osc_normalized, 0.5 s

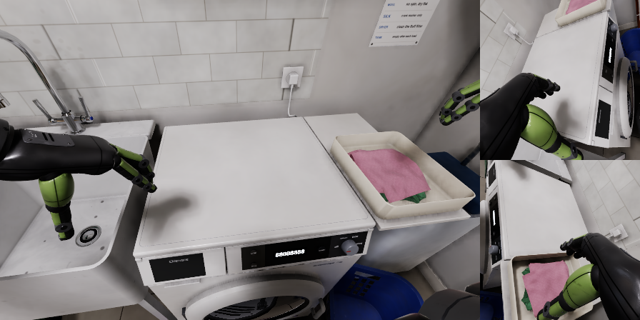R 265 -555 1109, 0 1 -100, 75 66 1, 96, tips 15 -12 123, 21 106 124, 4 106 126, -13 107 122, -28 104 102. L 330 94 1066, 1 0 -100, -45 89 0, 96, tips 15 12 123, 21 -104 125, 4 -106 125, -13 -107 122, -28 -104 102. Base. Head -18 42. Camera 100 -28 1318, 71 -23 -67, -31 -95 0

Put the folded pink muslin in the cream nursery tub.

done
